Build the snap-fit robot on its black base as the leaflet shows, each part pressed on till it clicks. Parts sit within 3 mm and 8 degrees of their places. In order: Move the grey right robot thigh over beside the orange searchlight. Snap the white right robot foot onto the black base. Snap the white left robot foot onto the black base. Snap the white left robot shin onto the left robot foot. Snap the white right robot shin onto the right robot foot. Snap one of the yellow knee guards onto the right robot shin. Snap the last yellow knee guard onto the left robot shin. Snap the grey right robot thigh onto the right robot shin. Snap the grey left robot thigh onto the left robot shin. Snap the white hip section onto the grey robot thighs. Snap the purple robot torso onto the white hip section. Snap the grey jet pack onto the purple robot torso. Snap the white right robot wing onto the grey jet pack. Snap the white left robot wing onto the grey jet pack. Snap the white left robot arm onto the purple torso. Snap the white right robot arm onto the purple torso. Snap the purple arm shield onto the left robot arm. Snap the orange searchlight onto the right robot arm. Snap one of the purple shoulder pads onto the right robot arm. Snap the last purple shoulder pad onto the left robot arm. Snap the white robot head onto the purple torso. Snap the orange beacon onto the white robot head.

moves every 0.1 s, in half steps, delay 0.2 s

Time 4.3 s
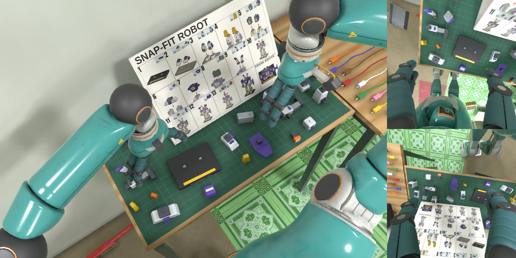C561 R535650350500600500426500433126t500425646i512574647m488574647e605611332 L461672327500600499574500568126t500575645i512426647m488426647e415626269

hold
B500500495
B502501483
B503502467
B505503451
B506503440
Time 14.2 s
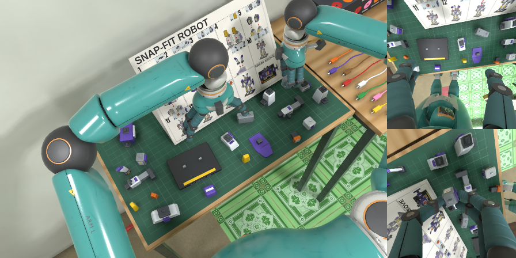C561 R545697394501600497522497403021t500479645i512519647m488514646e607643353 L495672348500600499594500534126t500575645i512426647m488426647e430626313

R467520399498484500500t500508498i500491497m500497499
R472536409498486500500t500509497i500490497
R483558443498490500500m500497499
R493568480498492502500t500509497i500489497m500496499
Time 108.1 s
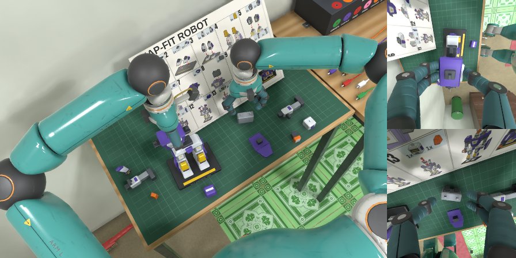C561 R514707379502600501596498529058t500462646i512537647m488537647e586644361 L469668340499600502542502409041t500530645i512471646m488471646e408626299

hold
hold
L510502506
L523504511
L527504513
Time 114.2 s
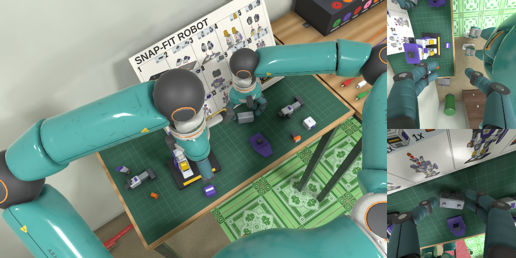C561 R514715379503600501596497529051t500465646i512534647m488534647e585646362 L485651315500600499542499409051t500535645i512466647m488466646e416612296

Rt500507499i500495499m500495499
Rt500510498i500492499m500492499
Rt500501500i500499500m500499500
Rt500503499i500499500m500496499
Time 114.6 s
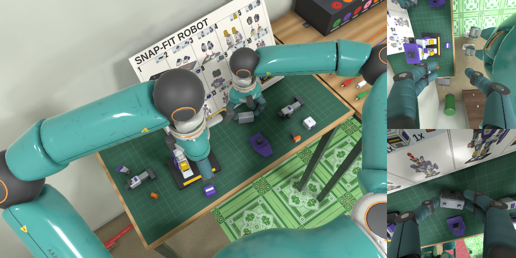C561 R514715379503600500595497530044t500469646i512530647m488531647e585646362 L485651315500600499542499409051t500535645i512466647m488466646e416612296

Rt500506498i500498499m500492498
Rt500510497i500495498m500490498
R500496498t500509498i500495499
R496472496t500509498i500496499m500490498
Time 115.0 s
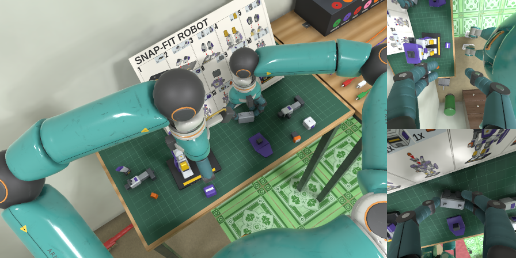C561 R514715379503600500595497530041t500471645i512526646m488531647e585646362 L485651315500600499542499409051t500535645i512466647m488466646e416612296

R486446495m500489498
R461424484500494500500i500498500
R437414471500488500500m500488498
R420410464500482500500
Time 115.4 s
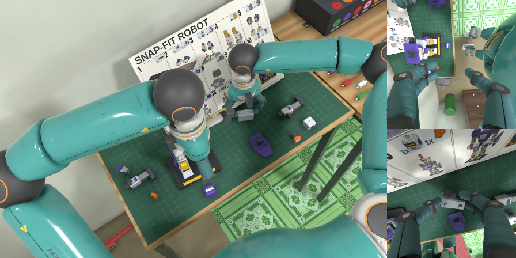C561 R513709379503600500596497529037t500472645i512521645m488532647e584644362 L485651315500600499542499409051t500535645i512466647m488466646e416612296

R416412462500480500500
R414414460500478500500e413456488
R412416460500478500500e411452480
R412418458500478500500
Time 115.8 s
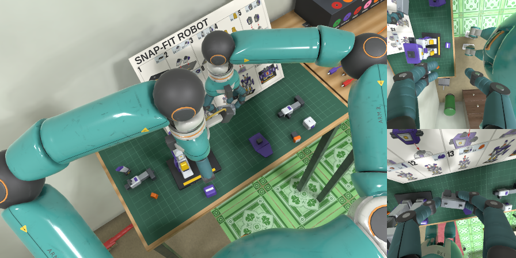C561 R497690371503600501591497541036t500472645i512520645m488532647e570636361 L485651315500600499542499409051t500535645i512466647m488466646e416612296

R412420458500478500500
R418430458500482500500 L500502500
R430444459500488502500
R458476464500494502500
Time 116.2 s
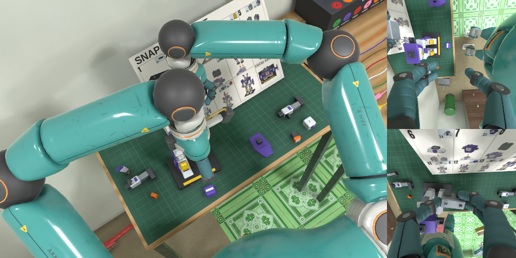C561 R478672362503600501583497555036t500472645i512520645m488532647e550627356 L485651315500600499542499409051t500535645i512466647m488466646e416612296

R485506473
R497514484
R500506496500500500500
R500502500
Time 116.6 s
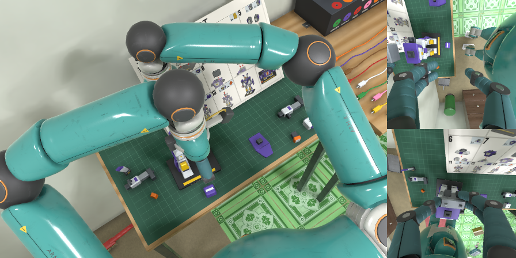C561 R468666355503600501580497560036t500472645i512520645m488532647e540624351 L485651315500600499542499409051t500535645i512466647m488466646e416612296

hold
hold
hold
R502504492502498498500
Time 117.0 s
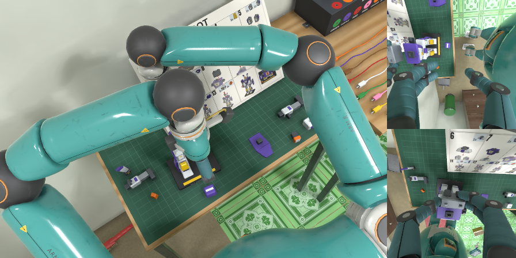C561 R468667354503600501580497560036t500472645i512520645m488532647e540624352 L485651315500600499542499409051t500535645i512466647m488466646e416612296

R503508486
R501508488502498498500
R502508492500500498500
R500512496500500498500
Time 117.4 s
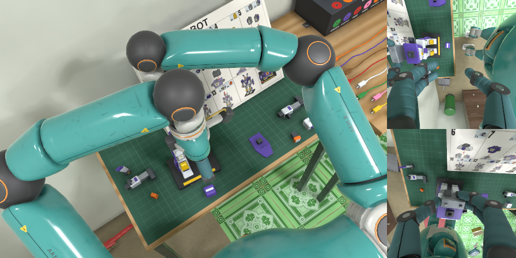C561 R468668352504600502579496561036t500472645i512520645m488532647e540624352 L485651315500600499542499409051t500535645i512466647m488466646e416612296

R500514498
R500512500
R500510500
hold
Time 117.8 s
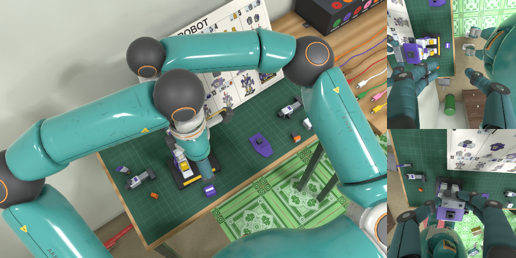C561 R468670351505600502579495561036t500472645i512520645m488532647e540625352 L485651315500600499542499409051t500535645i512466647m488466646e416612296

hold
Rt500506499m500490498
R500502500t500502500m500497500
Rt500499500i500501500m500501500
Rt500498500i500502500m500502500
R500500500t500497500i500504500m500503500
R500498500t500496500i500505500m500504500
R500492500t500494500i500511501m500505500
R500484500i500510501m500502500
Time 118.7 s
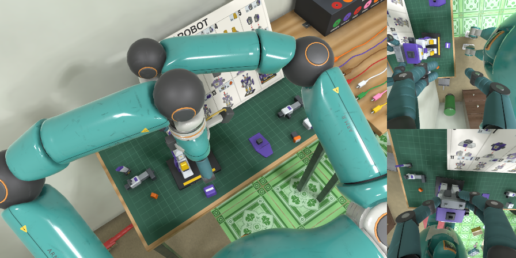C561 R468671351505600502579495561040t500470645i512522645m488534647e540626352 L485651315500600499542499409051t500535645i512466647m488466646e416612296

R500480500i500509501m500498499
R502480500500498500500i500505501m500497500
R510486510498486502500
R519492517498472502500
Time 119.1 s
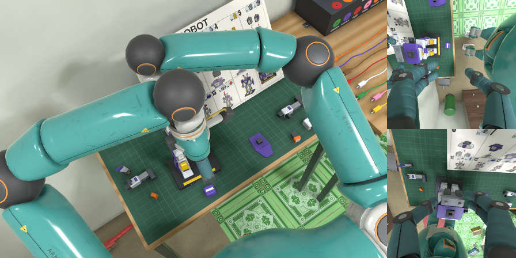C561 R468668351505600502579495561052t500465645i512532646m488537647e540624351 L485651315500600499542499409051t500535645i512466647m488466646e416612296

R523498521498464502500
R523498521496466502500
R519502517496470502500
R515506515498476502500
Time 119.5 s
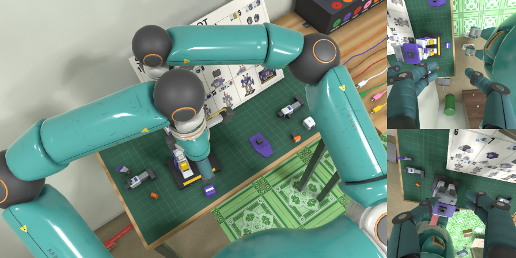C561 R472666354503600502567497574053t500465645i512534647m488535647e543625353 L485651315500600499542499409051t500535645i512466647m488466646e416612296

R511518512
R506526510
R504528508
R506532510t500501501
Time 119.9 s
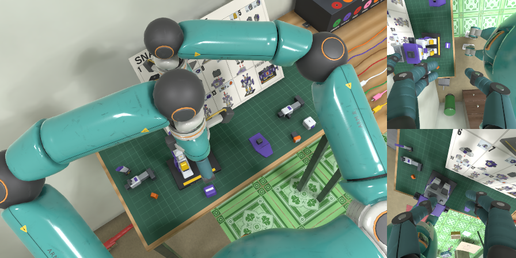C561 R475667357501600500554500584053t500464645i512535647m488535647e547627355 L485651315500600499542499409051t500535645i512466647m488466646e416612296

R506532510502500496500
R504532506t500503502
Rt500504502
Rt500505502
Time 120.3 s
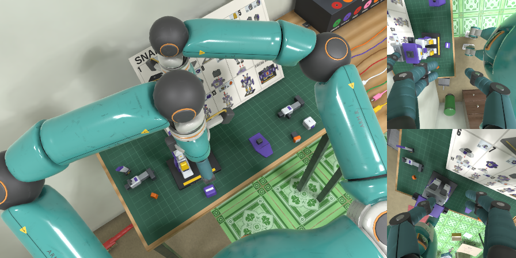C561 R475668358498600498553503585056t500461644i512535647m488535647e549628356 L485651315500600499542499409051t500535645i512466647m488466646e416612296

R504532506
Rt500505502
R502530504t500506501i500496500m500496500
R502516502t500513500i500488500m500488500e492492494
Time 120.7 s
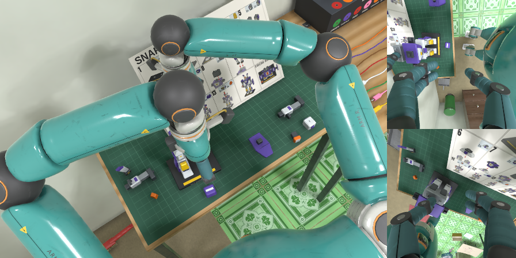C561 R475668358498600497553504584056t500462645i512535647m488535647e549629357 L485651315500600499542499409051t500535645i512466647m488466646e416612296

R500500500i500488500m500488500
R500488500i500488500m500487500
R504480500t500513500i500495500m500494500
R520474505t500499500i500495500m500494500e516472491
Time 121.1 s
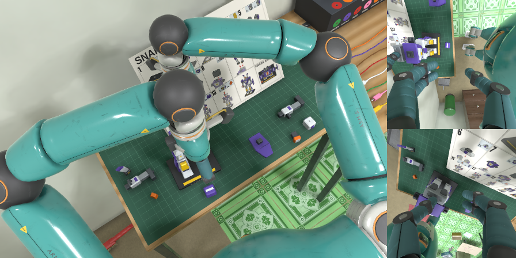C561 R475667358499600498553502585043t500466646i512526647m488526647e549627356 L485651315500600499542499409051t500535645i512466647m488466646e416613296

R543476512t500504499i500496499m500496499e542470496
R577490522t500513495i500488496m500488496e576486509
R605508529t500506500i500498500m500499500e603504515
R610516531t500503501e607512511
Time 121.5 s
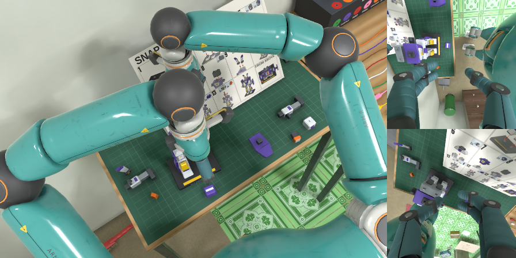C561 R480663360501600500554499584028t500474646i512519647m488519647e552623355 L485651315500600499542499409051t500535645i512466647m488466646e416612296

R595516528t500502500i500498500m500499500
R573510521t500500501i500502501m500502501
R551508514
R526504507
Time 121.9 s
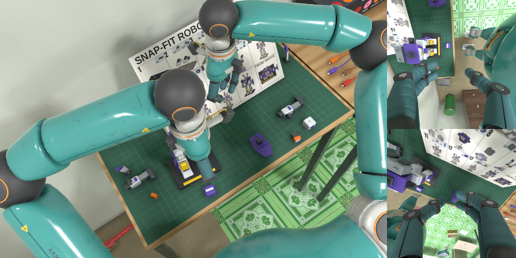C561 R502665366501600500554499584017t500481645i512516646m488516646e574624357 L486651315500600499542499409051t500535645i512466647m488466646e416613296

hold
R500500500m500501500
hold
B500499501
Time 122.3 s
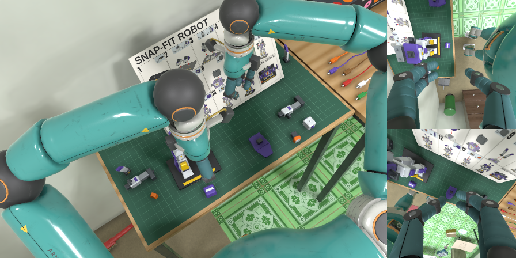C561 R509666368501600500554499584018t500482646i512517647m488517647e580626357 L485651315500600499542499409051t500535645i512466647m488466646e416612296

B497496506
B493489514
B489480523
B485473531
B483470537
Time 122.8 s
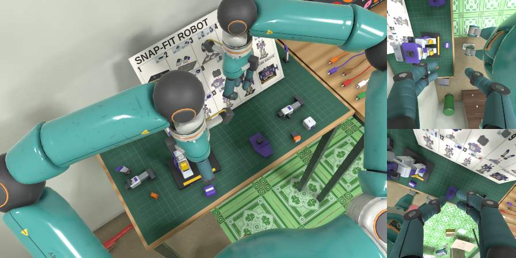C561 R508666367502600500552499585018t500482646i512517647m488517647e580626357 L486651314500600499544499410051t500535645i512466647m488466646e417613293

B482469538
B483470537
B485473533
B488478526
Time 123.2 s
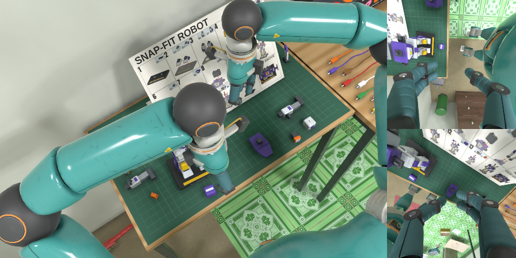C561 R510666363501600500543499590018t500482646i512517647m488517647e582626361 L493651308500600499553499415051t500535645i512466647m488466646e427613280

B492486516
hold
hold
hold
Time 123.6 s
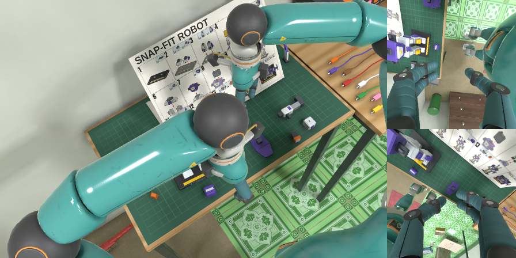C561 R512666360501600500535499594018t500482646i512517647m488517647e584626364 L500651304500600499560499420051t500535645i512466647m488466646e435613271

hold
hold
hold
hold
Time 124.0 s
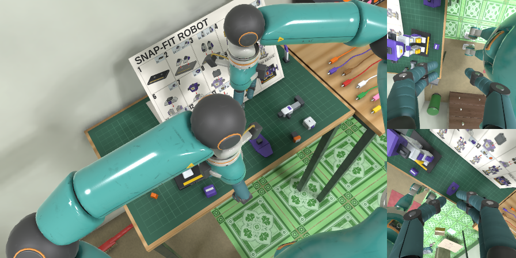C561 R511666360501600500535499594018t500482646i512517647m488517647e583626364 L499651304500600499560499420051t500535645i512466647m488466646e435613271

L482492507t500496500i500505500m500504500
L463490514500496500500t500488500i500512500m500512500
L435512525500488500500i500512500
L412540536500480502500t500488500i500512500m500512500
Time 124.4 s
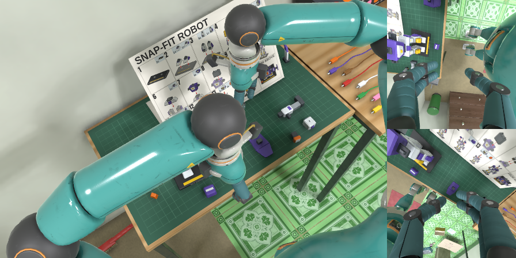C561 R511666360501600500535499594018t500482646i512517647m488517647e583626364 L498650304500600499560499420051t500534645i512467647m488466646e434613270

L400556541500472502500t500497499i500503499m500502500e455540470
L400562539502468502500t500487496i500511497m500510498e456538466
L400562539502466504500t500499500i500501500m500501500e461540470
L400562539502464504500t500489496i500510497m500509497e469538477
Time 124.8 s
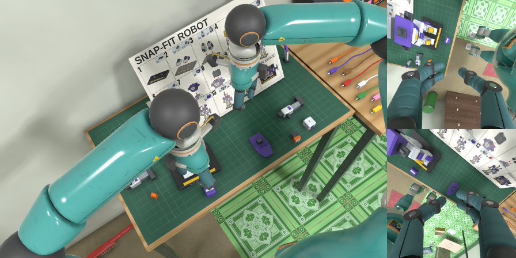C561 R511666360501600500535499594018t500482646i512517647m488517647e583626364 L480657312500600499571499429025t500521645i512479647m488479646e426620265

L400564541502462504500t500503502i500499501m500500501e473536479
L402564541502462504500t500494498i500506498m500506498e479530483
L402564539502464504500t500505503i500496502m500498502
L402566539502464504500
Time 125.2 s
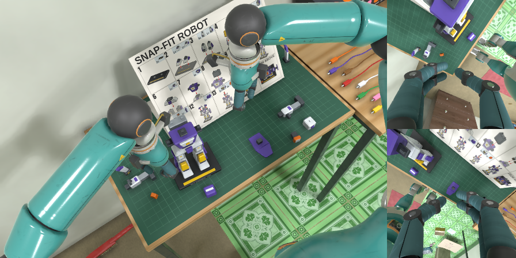C561 R511666360501600500535499594018t500482646i512517647m488517647e584626364 L459671320498600500587502451011t500514643i512486645m488485645e418628260

L402568539502466504500
L406568538504468502500
L415566532504474502500
L431562527502482502500
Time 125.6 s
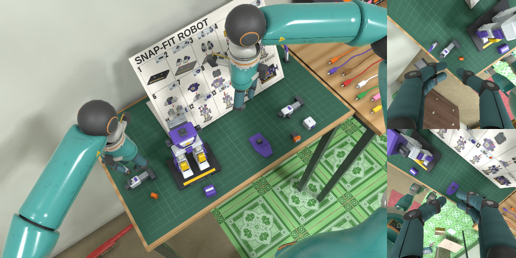C561 R511666360501600500535499594018t500482646i512517647m488517647e584626364 L437685329496600499597504476018t500518645i512483646m488483647e415636259

L457554518502490502500
L480544509
L494524502
L498508500
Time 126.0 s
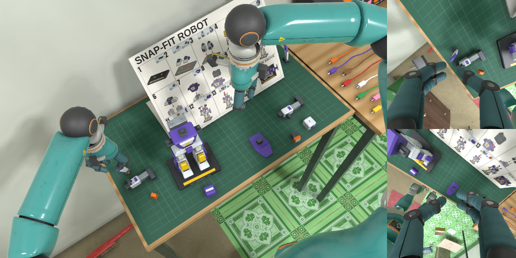C561 R511666360501600500535499594018t500482646i512517647m488517647e583626364 L422699335495600500599505490019t500519646i512482647m488483647e414643260

L500500500
hold
hold
hold
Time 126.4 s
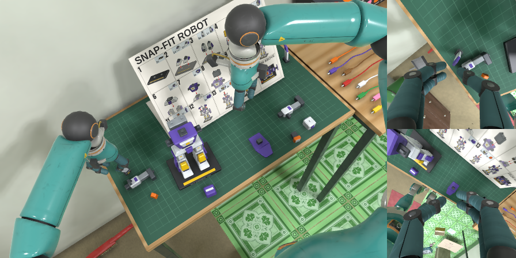C561 R511666360501600500535499594018t500482646i512517647m488517647e583626364 L421702335495600501599505491019t500519646i512482647m488483647e413644260

L508516504498500502500
L514532507
L517544511498502500500
L513544511e503514514
L508542508e502512510
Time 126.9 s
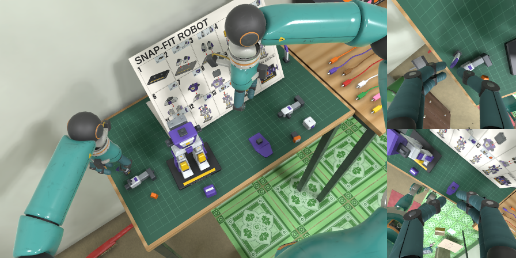C561 R511666360501600500535499594018t500482646i512517647m488517647e583626364 L423706336494600500599506491019t500519646i512482647m488483647e414645262

L506534508
L504526506
L502516504
hold
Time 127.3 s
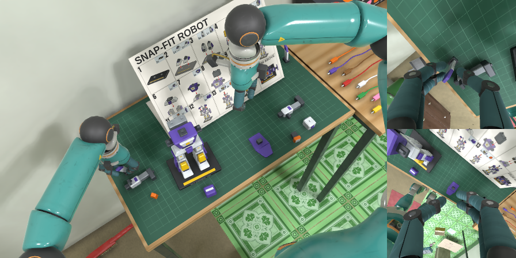C561 R511666360501600500535499594018t500482646i512517647m488517647e583626364 L425714338494600499599506490019t500519646i512482647m488483647e415649265

L502502500
hold
hold
hold
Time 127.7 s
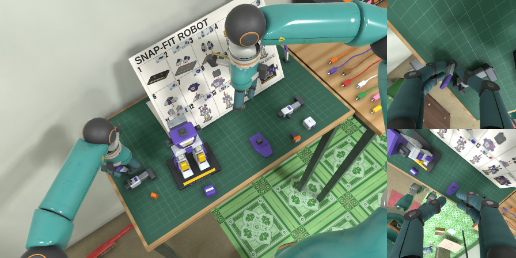C561 R511666360501600500535499594018t500482646i512517647m488517647e583626364 L426717338494600500599506490019t500519646i512482647m488483647e415650265

L500502500t500495500i500505500m500505500
hold
Lt500495500i500505500m500505500
Lt500495500i500505500m500506500
Lt500495500i500505500m500505500
Lt500495500i500505500m500505500
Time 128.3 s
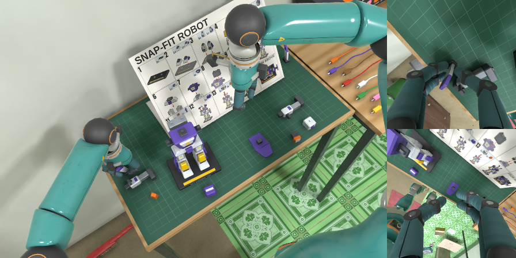C561 R511666360501600500535499594018t500482646i512517647m488517647e583626364 L426717338494600500599506490010t500514646i512487647m488487647e415650265

Lt500495500i500506500m500506500
Lt500495500i500506500
Lt500495498i500504498m500503498
L500502500t500491495i500508496m500505497
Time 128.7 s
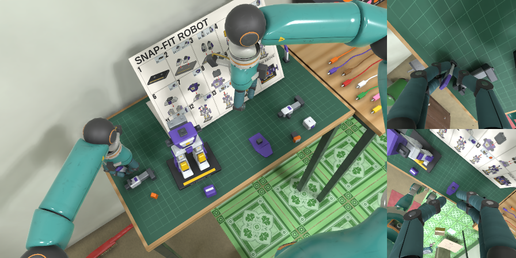C561 R511666360501600500535499594018t500482646i512517647m488517647e583626364 L426717338494600500599506490000t500509646i512491647m488492647e415650265

Lt500488493i500511494m500507496
Lt500493496i500508496m500503498
L502498500t500493497i500510496m500503499
L504474502m500504499
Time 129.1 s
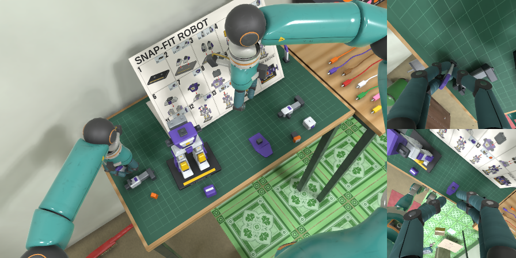C561 R511666360501600500535499594018t500482646i512517647m488517647e583626364 L426717339494600500599506490000t500507645i512491647m488496645e415650265

L510446504
L528420505502504500500
L550402510502512500500
L563394513500518500500
